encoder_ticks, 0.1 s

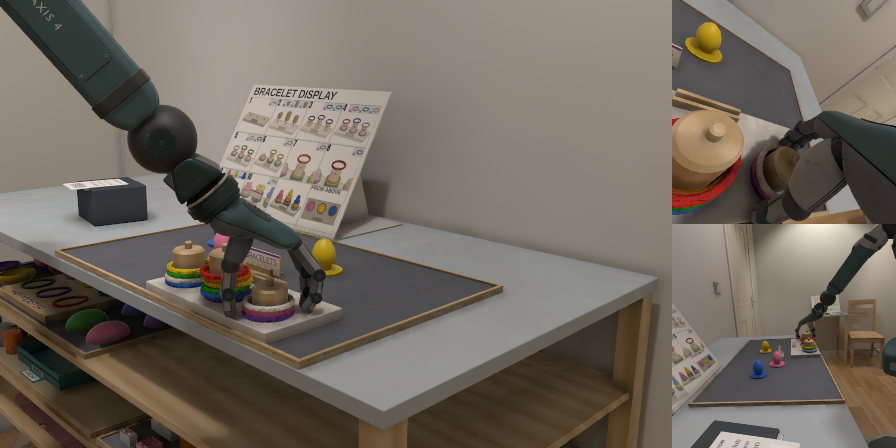R joints -7 12 129 1 0, 531 72 837, 2 0 -100, 99 12 2, 78, tips 15 -1 124, 24 92 126, 6 92 125. Torso joints 488. Base. Camera 551 -781 1135, 7 97 -23, 100 -7 0
1970,2186,3516,2058,2049,78,15,-1,124,24,92,126,6,92,125,488,0,0,2048

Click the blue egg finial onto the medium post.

1969,2161,3514,2081,2047,79,16,-2,124,24,92,126,6,93,125,488,0,0,2048
